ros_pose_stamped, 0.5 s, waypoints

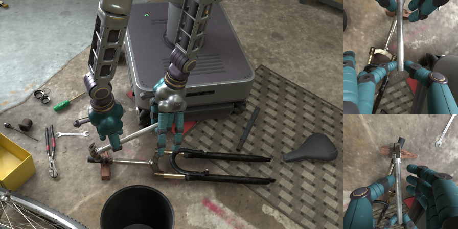R 462 -389 172, -8 10 -99, -98 -18 6, 34, tips 0 -33 232, 37 30 235, 0 30 235, -37 30 235. L 434 -205 194, 4 -25 -97, -98 -17 0, 14, tips 0 22 231, 37 -142 224, 0 -20 233, -37 -125 232. Camera 1372 -421 1402, -62 18 -76, 20 98 7
right_pose: {position: {x: 0.4616, y: -0.3888, z: 0.1718}, orientation: {x: -0.765, y: 0.641, z: 0.063, w: 0.013}}
right_gripper: {position: 0.0344}
right_thumb: {thumb_x: 0.0000, thumb_y: -0.0328, thumb_z: 0.2319}
right_index: {index_x: 0.0368, index_y: 0.0299, index_z: 0.2346}
right_middle: {middle_x: 0.0000, middle_y: 0.0299, middle_z: 0.2348}
right_ring: {ring_x: -0.0368, ring_y: 0.0298, ring_z: 0.2347}
left_pose: {position: {x: 0.4335, y: -0.2055, z: 0.1941}, orientation: {x: 0.760, y: -0.637, z: 0.097, w: 0.082}}
left_gripper: {position: 0.0138}
left_thumb: {thumb_x: 0.0000, thumb_y: 0.0223, thumb_z: 0.2305}
left_index: {index_x: 0.0368, index_y: -0.1422, index_z: 0.2242}
left_middle: {middle_x: 0.0000, middle_y: -0.0198, middle_z: 0.2334}
left_ring: {ring_x: -0.0368, ring_y: -0.1246, ring_z: 0.2316}

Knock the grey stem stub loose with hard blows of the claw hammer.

right_pose: {position: {x: 0.4620, y: -0.3902, z: 0.1485}, orientation: {x: -0.761, y: 0.638, z: 0.096, w: 0.067}}
right_gripper: {position: 0.0339}
right_thumb: {thumb_x: 0.0000, thumb_y: -0.0322, thumb_z: 0.2320}
right_index: {index_x: 0.0369, index_y: 0.0302, index_z: 0.2348}
right_middle: {middle_x: 0.0000, middle_y: 0.0305, middle_z: 0.2348}
right_ring: {ring_x: -0.0369, ring_y: 0.0297, ring_z: 0.2347}
left_pose: {position: {x: 0.4333, y: -0.2056, z: 0.1946}, orientation: {x: 0.759, y: -0.638, z: 0.097, w: 0.082}}
left_gripper: {position: 0.0000}
left_thumb: {thumb_x: 0.0000, thumb_y: 0.0066, thumb_z: 0.2235}
left_index: {index_x: 0.0369, index_y: -0.1425, index_z: 0.2244}
left_middle: {middle_x: 0.0000, middle_y: 0.0051, middle_z: 0.2220}
left_ring: {ring_x: -0.0369, ring_y: -0.1242, ring_z: 0.2317}
